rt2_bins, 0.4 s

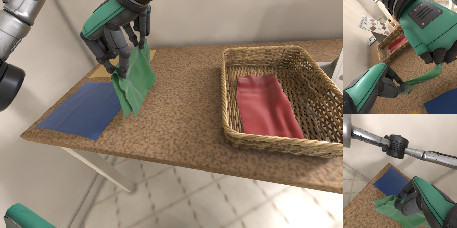R 446 264 950, -3 13 -99, -14 98 13, 0, tips 14 34 124, 17 48 124, 7 45 63, -10 43 56, -22 42 51. L 591 287 952, -1 13 -99, -15 98 13, 0, tips 15 -39 125, 16 -53 126, 6 -45 63, -10 -43 56, -22 -42 51. Base. Head 22 28. Camera 242 34 1096, 59 33 -74, 35 -93 -14

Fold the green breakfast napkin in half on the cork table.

0 128 128 128 128 128 128 255 128 128 128 128 128 128 128 128 128 128 128 128 128 128 128 128 128 128 128 128 128 255 128 128 128 128 128 128 128 128 128 128 128 128 128 128 128 128 128 128 128 128
